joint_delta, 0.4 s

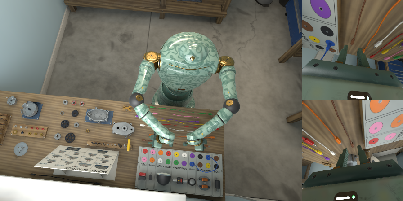R joints 112 17 -116 75 130 -120 10, 579 -215 66, -2 -51 -86, 100 -9 3, 30. L joints 116 5 -124 68 135 -111 3, 583 146 64, 2 50 -87, -100 0 -2, 30. Torso joints 262. Base. Camera 800 -203 1477, -34 -2 -94, -7 100 1

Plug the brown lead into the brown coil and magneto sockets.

R497501487510494486493500 L473483519474497444506500 B500500500
